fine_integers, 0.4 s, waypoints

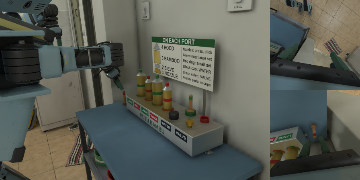R 599 54 117, 42 -11 -90, 24 97 0, 31. L 362 300 347, 0 1 -100, 0 100 1, 110. Base. Camera -90 -898 463, 61 73 -30, 75 -66 -7
59937,5418,11663,3327,26806,-769,3071,36216,29984,34671,-21,31380,89,11000,0,0,0

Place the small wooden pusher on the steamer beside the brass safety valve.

62072,4766,6576,3330,26812,-782,3071,36240,29992,34639,-23,31382,89,11000,-8,-9,-1
